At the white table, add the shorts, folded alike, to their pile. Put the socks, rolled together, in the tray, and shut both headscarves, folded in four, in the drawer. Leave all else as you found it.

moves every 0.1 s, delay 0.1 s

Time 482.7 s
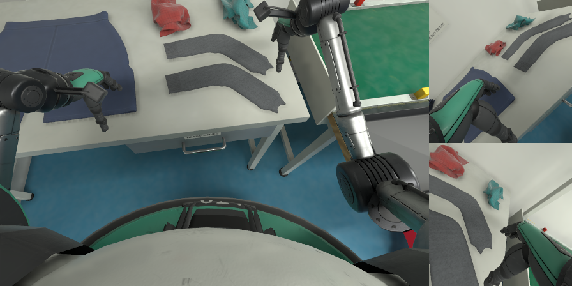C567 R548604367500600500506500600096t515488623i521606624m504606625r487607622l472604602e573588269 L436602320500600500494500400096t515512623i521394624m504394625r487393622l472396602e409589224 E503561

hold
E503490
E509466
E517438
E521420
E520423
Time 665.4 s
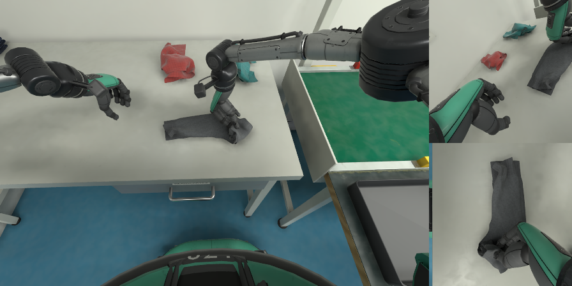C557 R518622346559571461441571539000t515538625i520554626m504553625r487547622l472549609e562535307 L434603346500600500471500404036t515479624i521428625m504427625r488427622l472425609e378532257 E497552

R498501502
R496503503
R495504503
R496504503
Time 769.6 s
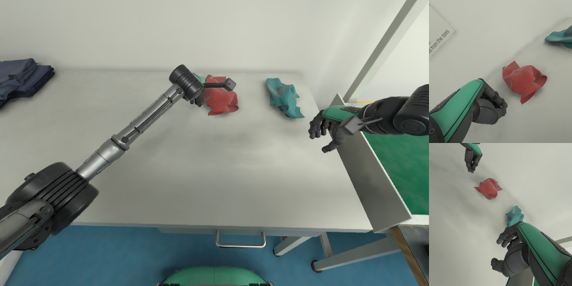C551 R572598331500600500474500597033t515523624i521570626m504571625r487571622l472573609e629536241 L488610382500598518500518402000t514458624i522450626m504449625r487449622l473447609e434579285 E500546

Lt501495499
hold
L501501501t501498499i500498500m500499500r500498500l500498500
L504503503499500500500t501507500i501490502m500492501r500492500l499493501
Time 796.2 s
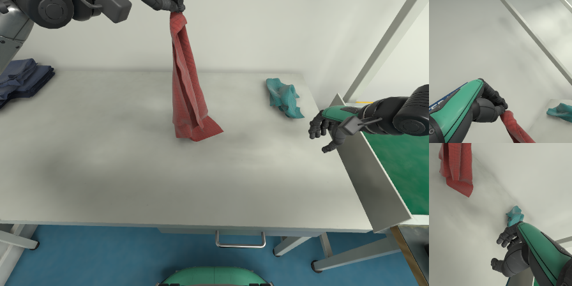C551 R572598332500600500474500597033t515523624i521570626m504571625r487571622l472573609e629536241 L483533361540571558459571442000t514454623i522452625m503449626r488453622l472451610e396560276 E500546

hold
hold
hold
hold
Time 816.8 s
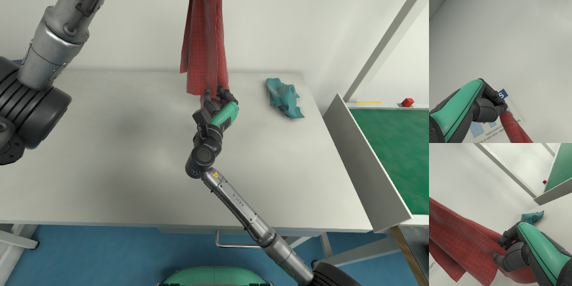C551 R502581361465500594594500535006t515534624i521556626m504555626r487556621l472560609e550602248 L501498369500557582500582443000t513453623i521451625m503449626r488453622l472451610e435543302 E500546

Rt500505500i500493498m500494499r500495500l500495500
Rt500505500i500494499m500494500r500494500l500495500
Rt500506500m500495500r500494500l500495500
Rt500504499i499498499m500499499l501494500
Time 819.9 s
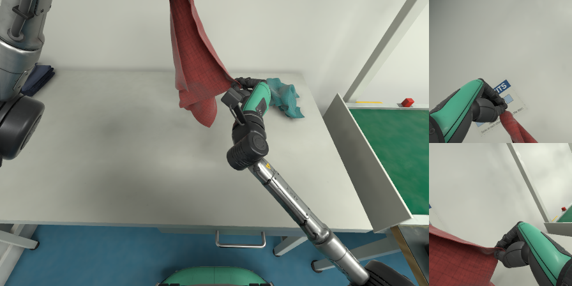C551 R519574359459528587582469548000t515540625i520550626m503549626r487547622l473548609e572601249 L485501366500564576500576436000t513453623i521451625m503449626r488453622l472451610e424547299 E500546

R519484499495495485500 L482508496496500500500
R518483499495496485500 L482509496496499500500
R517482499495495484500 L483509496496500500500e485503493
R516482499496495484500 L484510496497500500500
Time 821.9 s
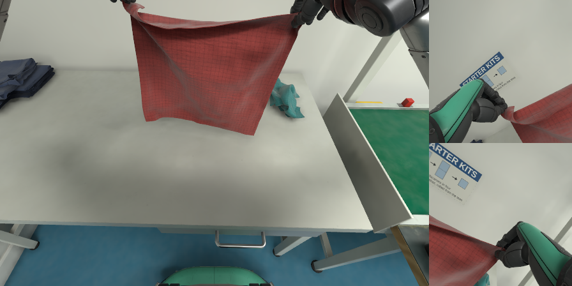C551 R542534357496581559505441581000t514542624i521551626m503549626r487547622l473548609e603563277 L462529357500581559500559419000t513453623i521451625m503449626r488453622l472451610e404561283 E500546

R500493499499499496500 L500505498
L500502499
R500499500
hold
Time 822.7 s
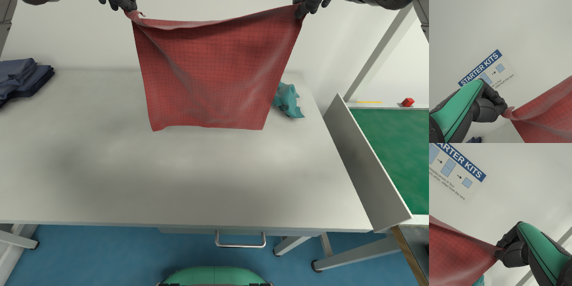C551 R542531356500582557500443582000t514542624i521551626m503549626r487547622l473548609e603560280 L462531356500582557500557418000t513453623i521451625m503449626r488453622l472451610e404562282 E500546

E500469
E500464
hold
hold
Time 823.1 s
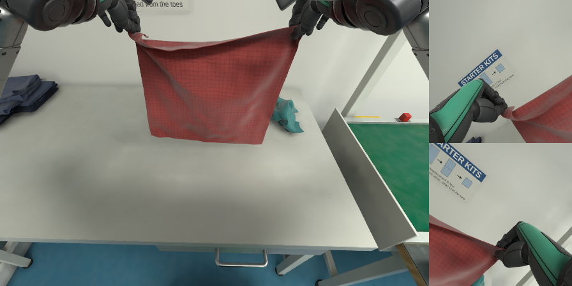C546 R542533355500582557500443582000t514542624i521551626m503549626r487547622l473548609e603561279 L462533355500582557500557418000t513453623i521451625m503449626r488453622l472451610e404563281 E500541

hold
hold
hold
hold
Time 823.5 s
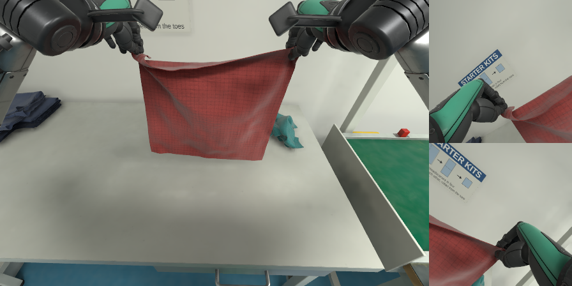C543 R542534355500582557500443582000t514542624i521551626m503549626r487547622l473548609e603562278 L462534355500582557500557418000t513453623i521451625m503449626r488453622l472451610e404564280 E500538

hold
hold
hold
hold
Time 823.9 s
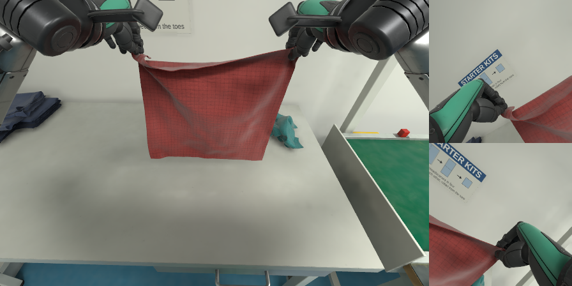C543 R542534355500582557500443582000t514542624i521551626m503549626r487547622l473548609e603562278 L462534355500582557500557418000t513453623i521451625m503449626r488453622l472451610e404564281 E500538

hold
hold
hold
hold
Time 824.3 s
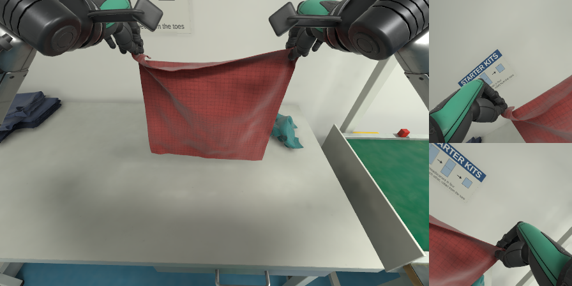C543 R542534355500582557500443582000t514542624i521551626m503549626r487547622l473548609e603562278 L462534355500582557500557418000t513453623i521451625m503449626r488453622l472451610e404564280 E500538

hold
hold
B497503500
B492508500
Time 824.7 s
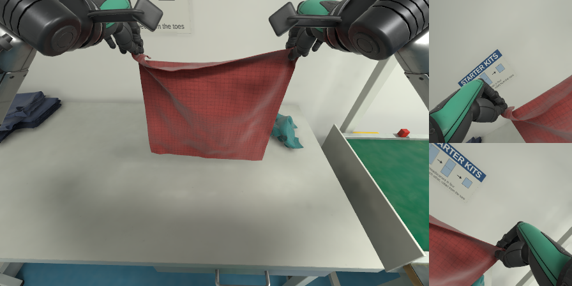C543 R542534355500582557500443582000t514542624i521551626m503549626r487547622l473548609e603562278 L462534355500582557500557418000t513453623i521451625m503449626r488453622l472451610e404564280 E500538

B485516500
B479522500
B473529500
B469533500
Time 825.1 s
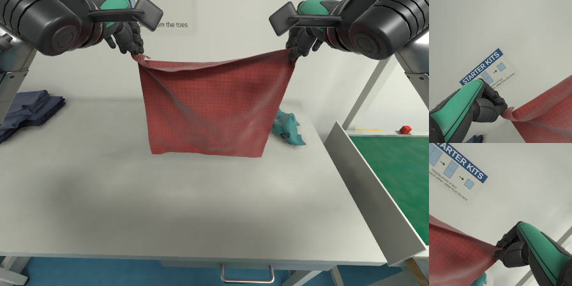C543 R542534355499582557500443582000t514542624i521551626m503549626r487547622l473548609e602562278 L462534355499582557500557418000t513453623i521451625m503449626r488453622l472451610e403564280 E500538

B466537500
B464539500
B462541500
B461541501
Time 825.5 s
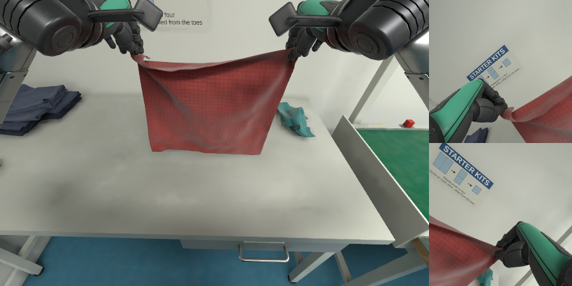C543 R542534355500582557500443582000t514542624i521551626m503549626r487547622l473548609e602562278 L462534355500582557500557418000t513453623i521451625m503449626r488453622l472451610e404564280 E500538

B462541501
B464539500
B466536500
B470532500
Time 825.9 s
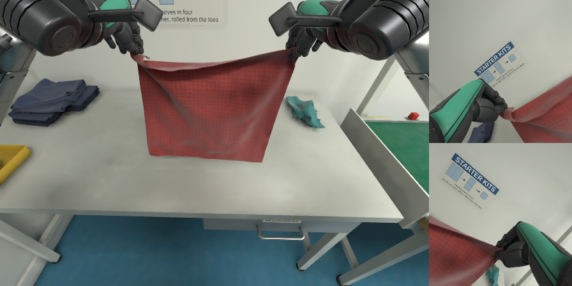C543 R542534355500582558500442582000t514542624i521551626m503549626r487547622l473548609e603562279 L462533355500582557500557418000t513453623i521451625m503449626r488453622l472451610e404564281 E500538

B475527500
B481521500
B486514500
B493508500
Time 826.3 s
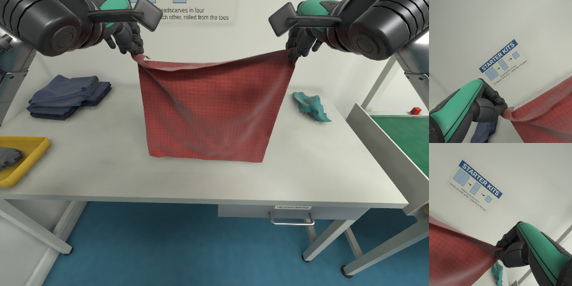C543 R542533355500582558500442582000t514542624i521551626m503549626r487547622l473548609e603562279 L462533355500582557500557418000t513453623i521451625m503449626r488453622l472451610e405564281 E500538

hold
hold
hold
hold
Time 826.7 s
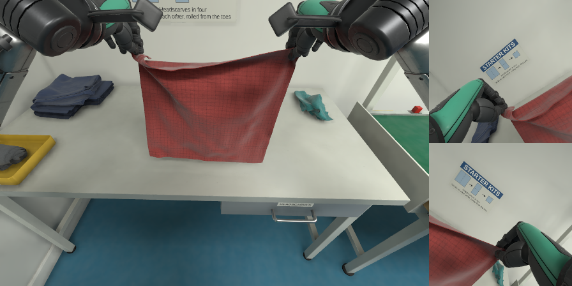C543 R542534355500582557500443582000t514542624i521551626m503549626r487547622l473548609e603562278 L462534355500582557500557418000t513453623i521451625m503449626r488453622l472451610e404564280 E500538

hold
hold
hold
hold
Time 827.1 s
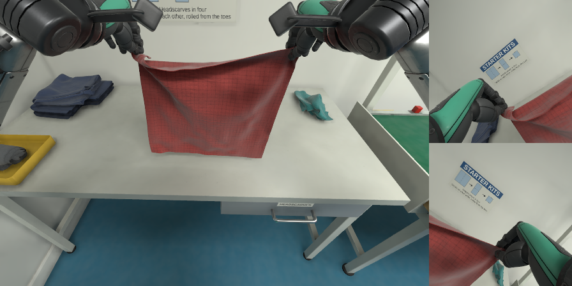C543 R542534355500582558500442582000t514542624i521551626m503549626r487547622l473548609e603562278 L462533355500582557500557418000t513453623i521451625m503449626r488453622l472451610e404564281 E500538

hold
hold
hold
hold
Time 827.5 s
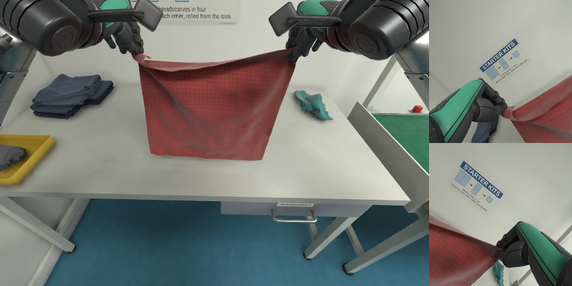C543 R542534355500582557500443582000t514542624i521551626m503549626r487547622l473548609e603562278 L462534355500582557500557418000t513453623i521451625m503449626r488453622l472451610e404564280 E500538

hold
hold
hold
hold
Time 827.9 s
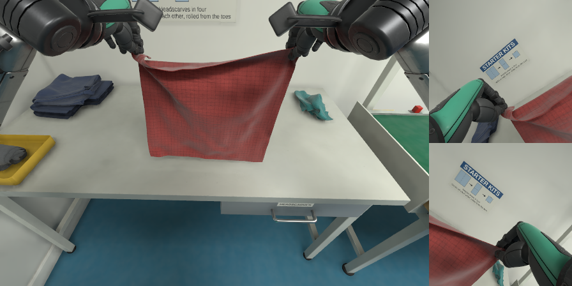C543 R542534355500582557500443582000t514542624i521551626m503549626r487547622l473548609e603562278 L462534355500582557500557418000t513453623i521451625m503449626r488453622l472451610e404564280 E500538

hold
hold
hold
hold
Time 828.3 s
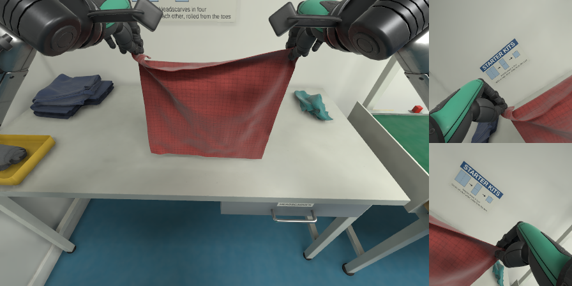C543 R542534355500582557500443582000t514542624i521551626m503549626r487547622l473548609e603562278 L462534355500582557500557418000t513453623i521451625m503449626r488453622l472451610e404564280 E500538

hold
hold
hold
hold
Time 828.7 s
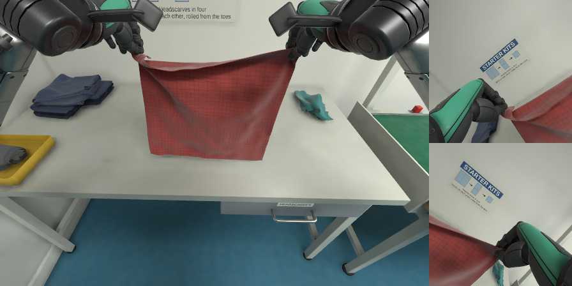C543 R542534355500582557500443582000t514542624i521551626m503549626r487547622l473548609e603562278 L462534355500582557500557418000t513453623i521451625m503449626r488453622l472451610e404564280 E500538

hold
hold
hold
hold
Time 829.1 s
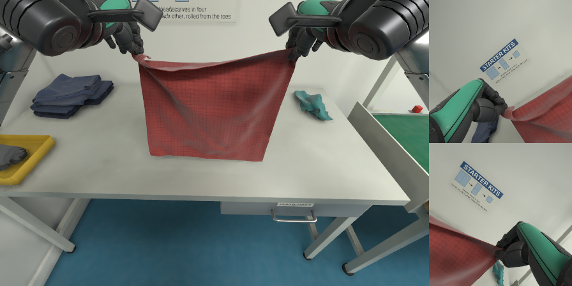C543 R542534355500582557500443582000t514542624i521551626m503549626r487547622l473548609e603562278 L462534355500582557500557418000t513453623i521451625m503449626r488453622l472451610e404564280 E500538

hold
hold
hold
hold
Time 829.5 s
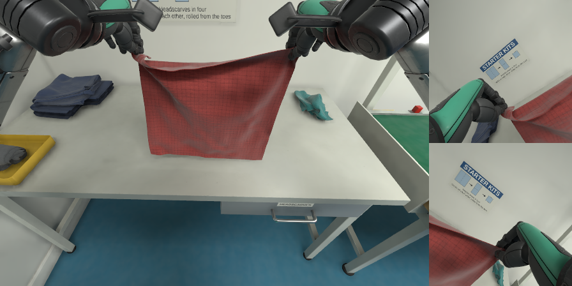C543 R542534355500582557500443582000t514542624i521551626m503549626r487547622l473548609e603562278 L462534355500582557500557418000t513453623i521451625m503449626r488453622l472451610e404564280 E500538

hold
R499500495497500500500 L500503496498500500500
R498501489493500500500 L499508491495500500500
R497502481488500500500 L498513486492500500500
R496503477485500499500 L497516482490500500500
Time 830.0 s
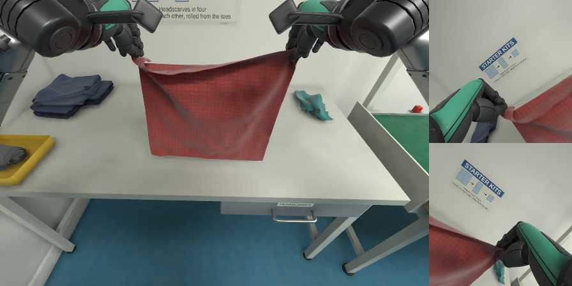C543 R542534353500584554500446584000t514542624i521551626m503550626r487547622l473548609e602561279 L462535353500584555500555416000t513453623i521451625m503449626r488453622l472451610e404565280 E500538

R496505480484499499500 L497519480489500500500
R497508488486499499500 L498520481489500500500
R498514501490500500500 L498519485489500500500
R499518513494500500500 L499519490490500500500
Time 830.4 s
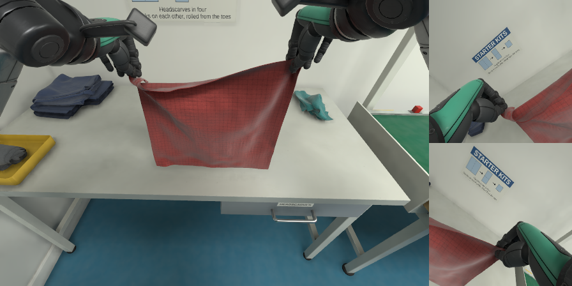C543 R540537345500593536499464593000t514542624i521552626m503550626r487547622l473548609e599559283 L461543345500590543500543410000t513453623i521451625m503449626r488453622l472451610e403566278 E500538

R500521520496500500500 L499520502492500500500
R500521522496500500500 L500521514494500500500
R500521522496500500500 L500521520495500500500
R500521522497500500500 L500520522496500500500
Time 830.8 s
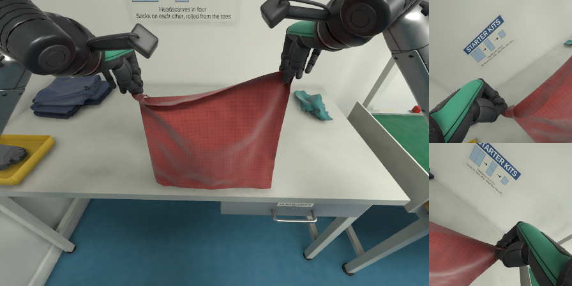C543 R540545351500596529499471596000t514542624i521552626m503550626r487547622l473548609e597561283 L460551345500595532500532405000t513452623i521451625m503449626r488453622l472451610e403568277 E500538

R500521521497500500500 L500520521496500500500
R500520520497500500500 L500520521496500500500
R500520520497500500500 L500520521497500500500
R500520521497500500500 L500520521497500500500
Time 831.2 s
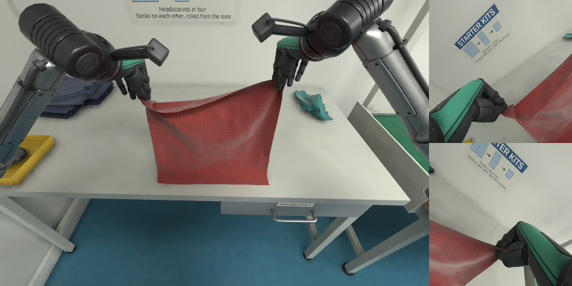C543 R540553359500597524499476597000t514543624i521552626m503550626r487547622l473548609e595563283 L460559353500597526500526403000t513452623i521451625m503449626r488453622l472451610e405570278 E500538

R500521521497500500500 L500520521497500500500
R499521521497500500500 L500520521496500500500
R499521521497500500500 L500520521496500500500
R500520521497500500500 L500520521496500500500
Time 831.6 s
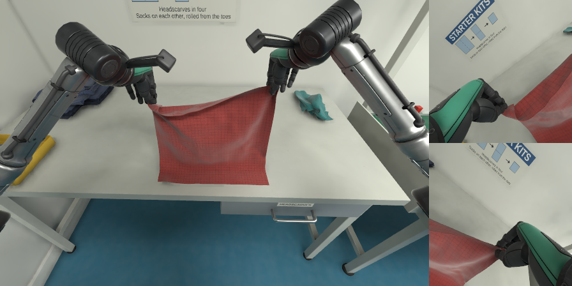C543 R540562368500598519499481598000t514543624i521552626m503550626r487547622l473548609e593565284 L460568361500598521500521402000t513452623i521451625m503449626r488453622l472451610e408571279 E500538

R500520521496500500500 L500520521497500500500
R500520521496500500500 L500521521497500500500
R499520521497500500500 L501521521497500500500m502512494
R500520520497501500500 L500520521496500500500
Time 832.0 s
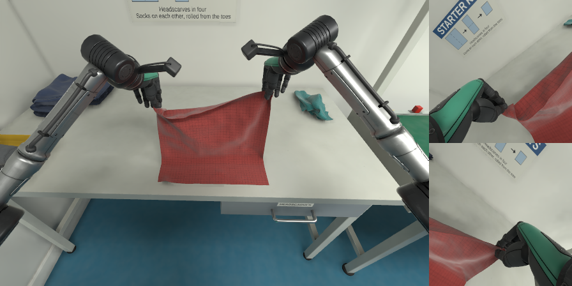C543 R540570376500599514499486599000t514543624i521552626m503550626r487547622l473548609e588565287 L460576370500599516500516401000t513452623i521451625m503449626r488453622l472451610e411572281 E500538

R500521520497500500500 L500520521496500500500
R500521521497500500500 L500520521497500500500
R500520521497500500500 L500520520497500500500
R500519521497500500500 L500520521497499500500
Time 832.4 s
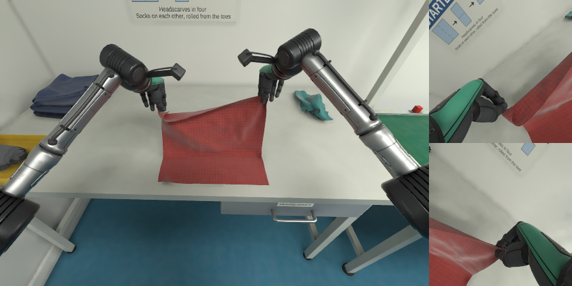C543 R540579384500600509499491600000t514543624i521552626m503550626r487547622l473548609e583565289 L460585378500600510500510400000t515453623i522449626m507448627r488453622l472451610e416572284 E500538

R500520521497500499500 L500520521497500500500
R499521521497500500500 L500521521496500500500
R499520521497500500500 L500520521496500500500
R500520520497500500500 L501519520497500500500
